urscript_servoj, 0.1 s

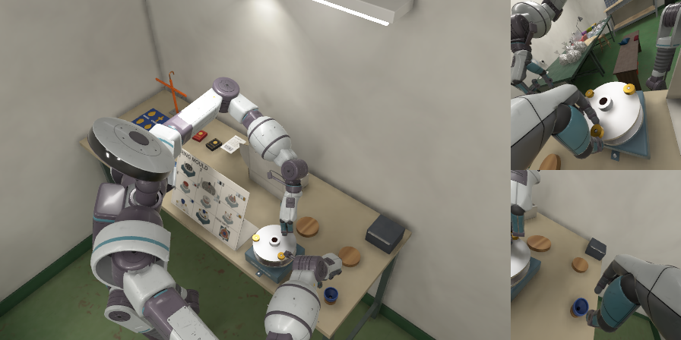R joints 94 55 -90 119 55 -53 38, 638 -116 983, 0 0 -100, 82 57 0, 22, tips 21 29 153, 22 88 155, 9 54 93. L joints 102 59 -104 115 111 -50 -58, 530 158 937, 0 1 -100, 18 98 1, 15, tips 18 -34 154, 26 -84 155, 9 -55 88. Torso joints 517. Base. Camera 388 -939 2440, 2 69 -72, 100 -7 -4
servoj([1.6359, 0.9592, -1.5636, 2.0851, 0.9672, -0.9316, 0.6715]) # right
rq_move(207) # right
set_thumb([0.021, 0.029, 0.153]) # right
set_index([0.022, 0.088, 0.155]) # right
set_middle([0.009, 0.054, 0.093]) # right
servoj([1.7742, 1.0295, -1.8222, 1.9996, 1.9355, -0.8700, -1.0193]) # left
rq_move(223) # left
set_thumb([0.018, -0.034, 0.154]) # left
set_index([0.026, -0.084, 0.155]) # left
set_middle([0.009, -0.055, 0.088]) # left
set_torso([0.517])
set_base([0.000, 0.000, 0.0000])

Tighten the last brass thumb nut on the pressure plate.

set_thumb([0.021, 0.028, 0.153]) # right
set_index([0.022, 0.087, 0.155]) # right
rq_move(255) # left
set_thumb([0.023, -0.043, 0.152]) # left
set_index([0.024, -0.074, 0.153]) # left
set_middle([0.009, -0.055, 0.087]) # left
